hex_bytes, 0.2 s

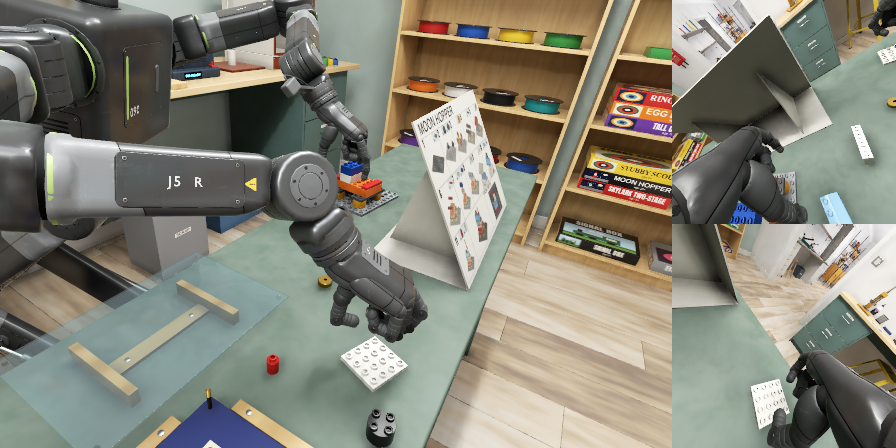R 76 359 370, 0 100 0, 99 0 -10, 24, tips 16 20 107, 16 74 107, 6 44 74, -10 40 66, -22 39 60. L 39 298 767, 1 100 -1, -95 1 30, 55, tips 15 3 124, 15 -93 125, 7 -43 74, -10 -41 66, -22 -39 59. Base. Camera 1173, 4 49 87, 100 -8 0

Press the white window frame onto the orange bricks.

800800800800800800BDF800800800800800800800800800800800800800800800ADC7B080C7F77FDA697217FF7EE800800800800800800800800800800800800800800800800
